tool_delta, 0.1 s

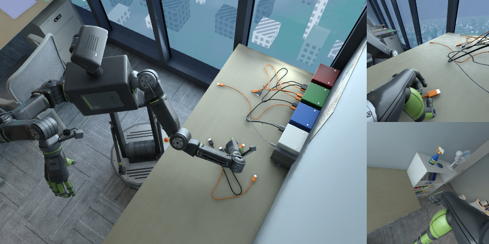R -479 1001 290, 0 100 0, 10 0 -100, 96, tips 15 -12 123, 21 106 124, 4 106 125, -13 107 122, -28 104 102. L 181 1506 583, 41 87 27, 52 2 -85, 18, tips 17 -24 107, 17 -70 108, 6 -43 74, -10 -40 66, -21 -39 60. Base. Camera 1526, -7 89 44, 100 8 0

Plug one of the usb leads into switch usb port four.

R500500500 L503498512501500498501t500500500i500500500m500499500r500500500l501500499 B500500500
